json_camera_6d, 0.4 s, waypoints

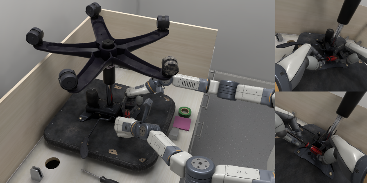R -42 86 1367, -32 87 37, -95 -31 -8, 6, tips 15 32 123, 15 63 125, 7 44 65, -10 40 58, -21 40 53. L -43 127 1286, 9 7 99, 99 12 -10, 0, tips 15 -41 124, 16 -53 125, 6 -44 68, -10 -41 61, -21 -40 55. Camera 1033, 3 -77 -63
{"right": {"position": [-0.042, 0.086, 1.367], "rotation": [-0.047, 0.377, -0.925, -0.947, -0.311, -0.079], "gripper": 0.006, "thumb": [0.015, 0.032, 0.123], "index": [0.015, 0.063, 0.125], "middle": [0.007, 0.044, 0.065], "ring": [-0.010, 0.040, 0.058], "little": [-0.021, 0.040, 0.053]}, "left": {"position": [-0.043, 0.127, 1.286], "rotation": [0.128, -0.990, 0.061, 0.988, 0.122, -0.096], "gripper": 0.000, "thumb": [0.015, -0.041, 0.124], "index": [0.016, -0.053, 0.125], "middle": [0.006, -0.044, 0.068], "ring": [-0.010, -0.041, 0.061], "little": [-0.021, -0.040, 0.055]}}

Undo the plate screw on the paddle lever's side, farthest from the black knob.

{"right": {"position": [-0.038, 0.059, 1.361], "rotation": [-0.057, 0.398, -0.916, -0.947, -0.312, -0.076], "gripper": 0.000, "thumb": [0.017, 0.049, 0.118], "index": [0.018, 0.045, 0.119], "middle": [0.007, 0.045, 0.063], "ring": [-0.010, 0.041, 0.057], "little": [-0.021, 0.041, 0.052]}, "left": {"position": [-0.043, 0.127, 1.286], "rotation": [0.128, -0.990, 0.062, 0.988, 0.122, -0.096], "gripper": 0.000, "thumb": [0.015, -0.044, 0.123], "index": [0.017, -0.050, 0.125], "middle": [0.006, -0.044, 0.069], "ring": [-0.010, -0.041, 0.061], "little": [-0.021, -0.040, 0.055]}}
